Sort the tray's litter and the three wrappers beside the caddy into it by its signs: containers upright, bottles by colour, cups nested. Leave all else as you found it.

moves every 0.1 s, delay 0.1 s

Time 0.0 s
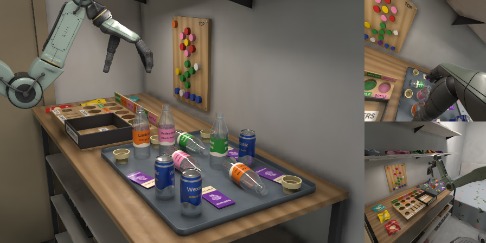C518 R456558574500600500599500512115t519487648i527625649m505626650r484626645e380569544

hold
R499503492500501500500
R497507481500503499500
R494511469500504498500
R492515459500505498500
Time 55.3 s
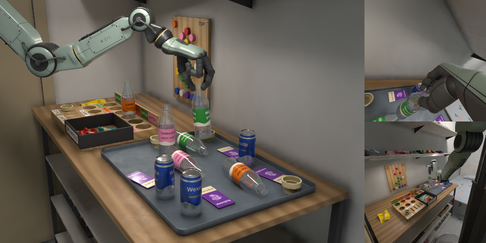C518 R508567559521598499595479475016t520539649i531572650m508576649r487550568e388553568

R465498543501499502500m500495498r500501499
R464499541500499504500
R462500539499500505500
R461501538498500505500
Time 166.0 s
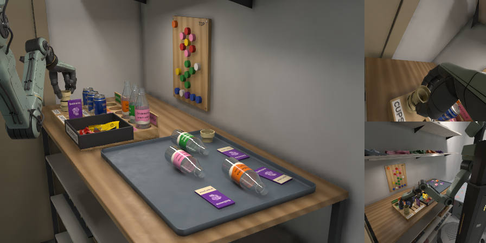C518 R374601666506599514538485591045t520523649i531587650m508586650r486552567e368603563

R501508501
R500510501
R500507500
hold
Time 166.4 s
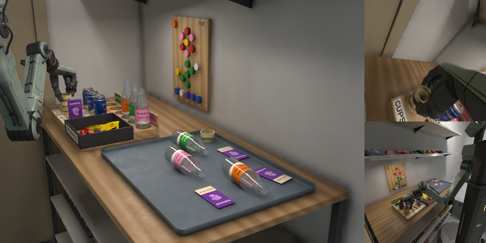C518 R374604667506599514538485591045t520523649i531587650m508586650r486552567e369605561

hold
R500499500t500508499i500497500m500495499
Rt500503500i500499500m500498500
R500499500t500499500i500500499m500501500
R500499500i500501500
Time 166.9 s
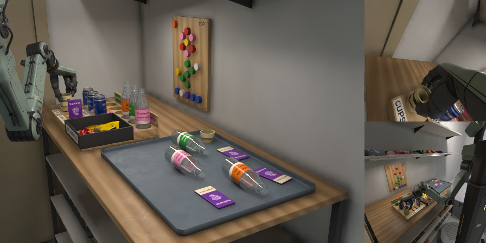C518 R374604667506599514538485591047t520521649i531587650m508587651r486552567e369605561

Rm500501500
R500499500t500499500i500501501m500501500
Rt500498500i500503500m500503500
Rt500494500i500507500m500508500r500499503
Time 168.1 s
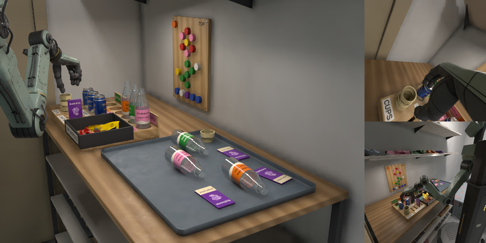C518 R386589657506599516540483590064t520514649i530597650m508598650r487548579e373603564

R540488466499502500500t500505500i500495500m500495500
R541490465500503500500t500505500
R541492465501503500500t500504500i500495500m500495500
R540493464501503500500t500504500i500496500m500495500
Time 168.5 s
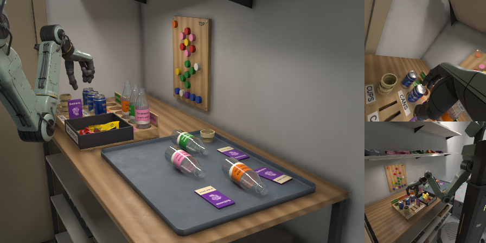C518 R402585643506598517543482588054t520519649i530592650m508593650r487548580e382606559

R540493464501503500500t500504500
R540495464501503499500t500501500m500499500
R540495464501503499500t500505499i500497499m500498499r500500498
R539495464502503499500t500501500i500499500m500499500r500501500
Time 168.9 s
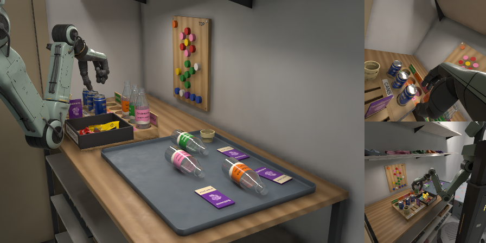C518 R422582625507598520547479586045t520524648i530588650m508589649r487548579e391608551

R539495464502503499500t500503500i500498500
R538496463502504500500t500499500i500501500r500500501
R538496462502504500500m500501500
R538497462502504499500
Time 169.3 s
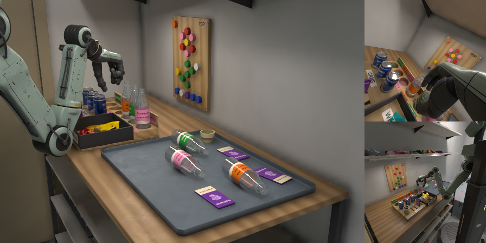C518 R437580611509597523551476583045t520524649i530588650m508588650r487549580e400610542

R538498463502504499500
R538499463501504500500
R539502463500505502500
R539504464499505502500
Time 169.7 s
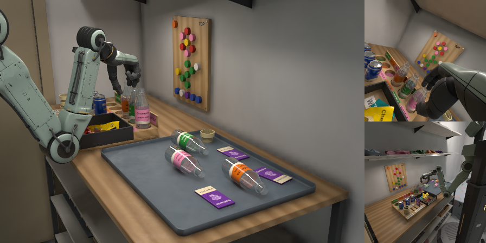C518 R457580592509596525557474578046t520523648i530588650m508589649r487548580e408611532

R539505465499504503500
R539507465499504503500
R539508464499504503500
R538508463499504504500
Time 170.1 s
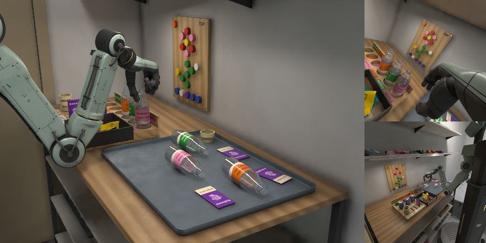C518 R474583576505597524563478575046t520523648i530588650m508589649r487548580e416610524

R538507462498504505500
R537508462498504504500
R537508462499504504500
R536508461500504504500
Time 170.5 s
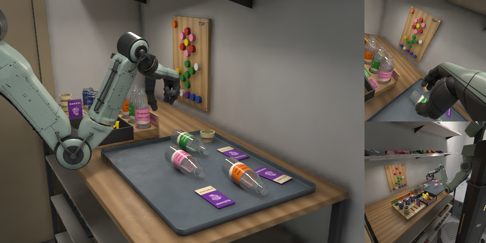C518 R490587559499598522568484572046t520523648i530588650m508589649r487548580e424607515

R535508461500504504500
R535508460500504504500
R534508460501505504500
R534509459502505503500
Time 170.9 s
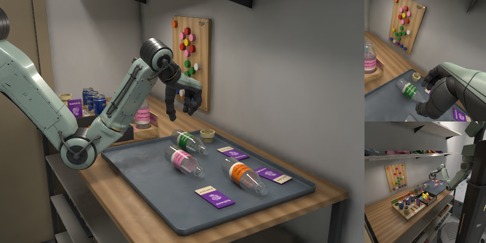C518 R506590541493597524573488567046t520523648i530588650m508589649r487548580e431602506

R533509459502505502500
R533509459502505502500
R533510459502505502500
R533511459503506502500
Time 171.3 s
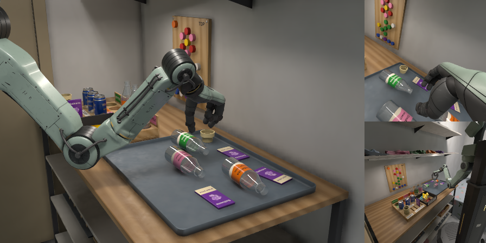C518 R521595523491595529579489561046t520523648i530588650m508589649r487548580e437597497

R533511459503506501500
R532511458504506500500
R532512459504506500500
R532513459504506500500
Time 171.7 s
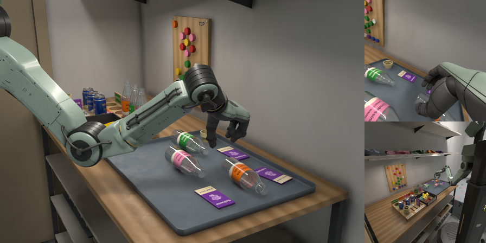C518 R535600505492593536584487553046t520523648i530588650m508589649r487548580e442591487

R532513460504506499500
R531515461504507499500
R528516464503506499500
R526517468502505498500
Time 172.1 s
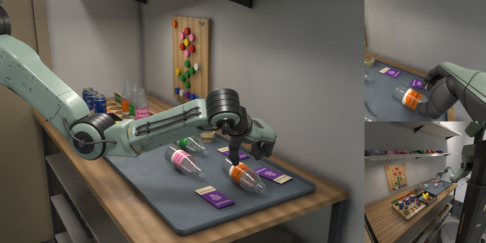C518 R548607488495590543588484545046t520523648i530588650m508589649r487548580e448581478

R521517475501505498500
R514516483500504499500
R507509491
hold
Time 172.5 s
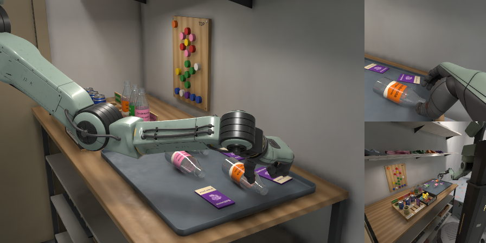C518 R554612481497590544589483541046t520523648i530588650m508589649r487548580e451575473

R501500501
hold
R500501501
R501505502
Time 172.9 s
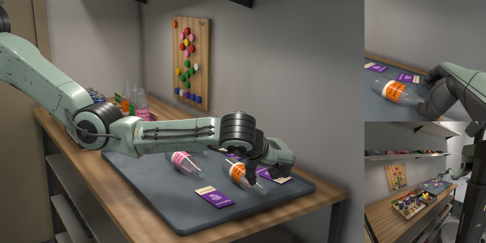C518 R554612482498590543589482541046t520523648i530588650m508589649r487548580e451575473

R501510503501501500500t500501500i500499500m500499500
R501514502t500505500i500496500m500496500
R500515500
R500514500i500496500m500496500
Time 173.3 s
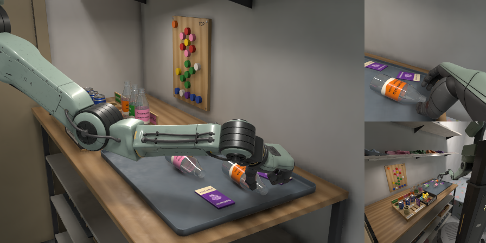C518 R554618482498590544590482540040t520527648i530585650m508586649r487548580e451575474

R500512500t499503500i500496500m500496500
R500507500t499503500i500496500m500496500
Rt500503500i500496500m500496500
Rt500504500i500496500m500496500
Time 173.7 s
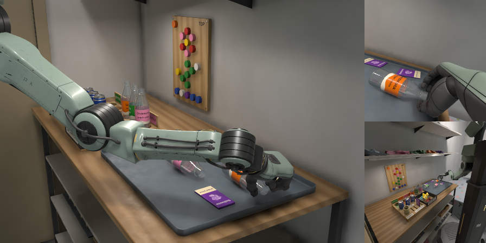C518 R554621482498590544590482540032t519530648i530581650m508581649r487548580e451576474

Ri500496500m500496500
Rt500504500i500496500m500496500
Rt500504500i500496500m500496500
Rt500504500i500496500m500496500
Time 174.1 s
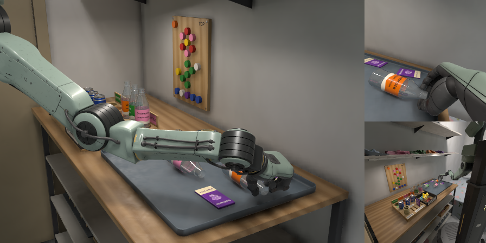C518 R554621482498590544590482540023t519534649i530576650m508576650r487548580e451576474

Rt500499500i500501500m500495500
Rt500503499i500499499m500499499
Rt501507498i500498499m500499499r500500498
R500499500t501512497i500495499m500498498r500500496
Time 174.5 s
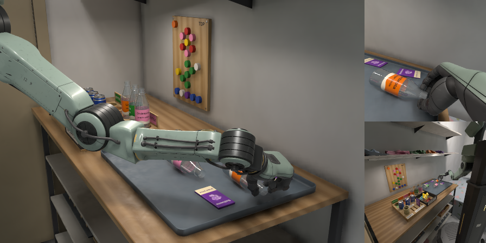C518 R554621482498590544590482540022t520535648i531576650m508576650r487548579e451576474

R500495500
R500490500t500509498i499495499m499496499r500500496
R500485500m499495499r500500497
R499481501r500500497
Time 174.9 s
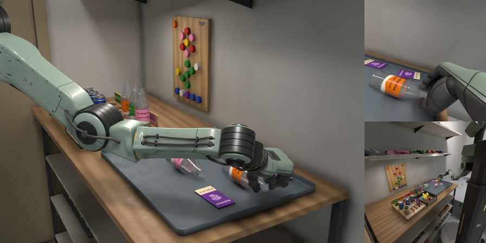C518 R554616482498590544590482540020t519536648i530575650m508575650r487549574e451576474

R495474507499499498500t501509498r500501497
R490470513498497496500
R485472521496496496500r500501497
R481477527496495495500
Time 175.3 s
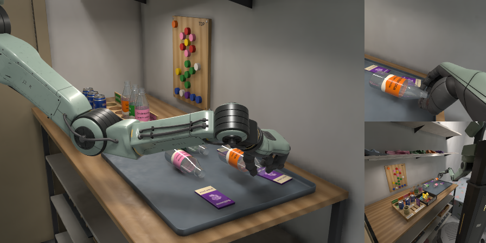C518 R550605487502591540587479544020t519536648i530575650m508575650r487550571e448582477

R478481531496494494500m500496498r500501497
R475482534495493494500
R473483537494493494500
R470484540493493493500r500501499
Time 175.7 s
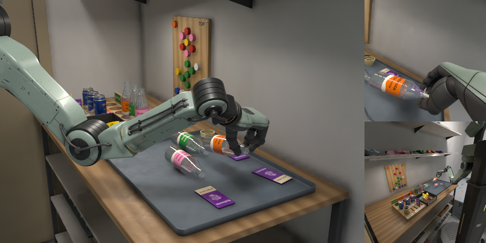C518 R540597502508594533581475553020t519536648i530575650m508575649r487551568e441592485

R468484543492492491500
R467485544492492491500
R467486544492493491500
R467487544492493491500
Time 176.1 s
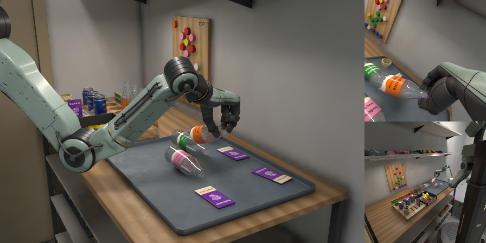C518 R526590520519596521571471565020t519536648i530575650m508575649r487551568e433600496

R466488545491492490500
R466488545490492490500
R465489544489493490500
R465490544489493490500
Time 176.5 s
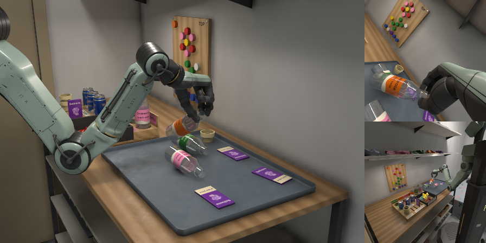C518 R511585539533594509559472576020t519536648i530575650m508575649r487551568e425606507

R465490544488493490500
R465490543488493490500
R464490542488493490500
R466489539488494490500
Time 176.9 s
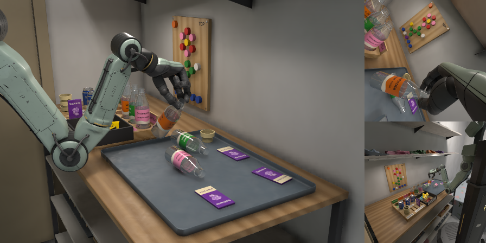C518 R496580558548588496546479586020t519536648i530575650m508575649r487551568e418609520

R467489536488494491500
R468490535489494492500
R469490533490495493500
R468490533490495493500
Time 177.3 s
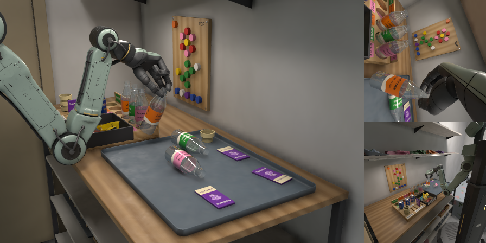C518 R480574574562577485536490593020t519536648i530575650m508575649r487551568e412609533

R467490533490494493500
R466489532490494493500
R464490532491494494500
R461490533492494494500
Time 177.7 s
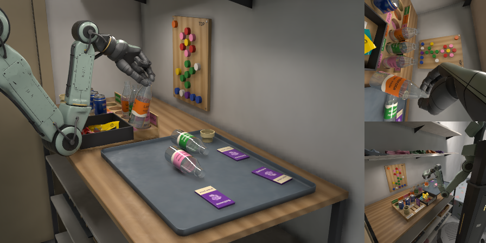C518 R464569589571567480527501596020t519536648i530575650m508575649r487551568e403608546

R461489533494493494500
R461487534497493495500
R463485536499493497500
R466484538501493498500
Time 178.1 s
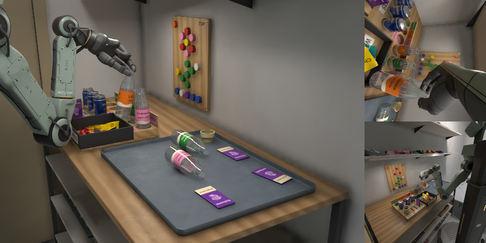C518 R449564603577561484518504598020t519536648i530575650m508575649r487551568e393605557

R470483540503493498500
R473483542503493498500
R475485544503494499500
R477486546504494499500
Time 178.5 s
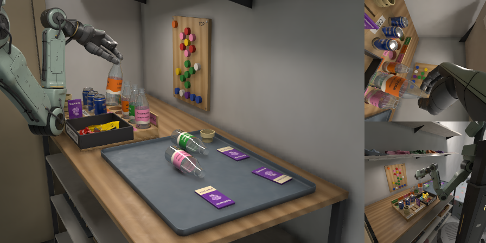C518 R435556624580560495507499600020t519536648i530575650m508575649r487551568e386599568

R482490548505494497500
R486495549505495496500
R492504550503494496500
R496512550501494495500
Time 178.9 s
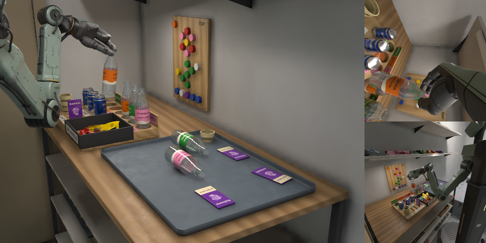C518 R430554644583556503501494600020t519536648i530575650m508575649r487551568e381596573

R497523547500494495500
R496531544499494495500
R494536540498494496500t501508498i499495498
R492537536498494497500
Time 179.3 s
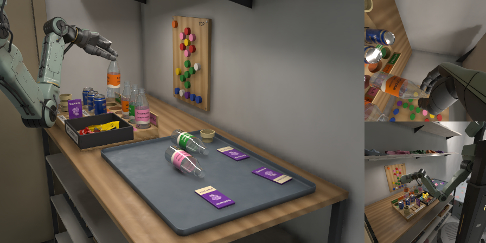C518 R428566664586550507493498600020t519536648i530575650m508575649r487551568e378597572

R493533527498495498500
R495526518498496499500
R497515509
hold
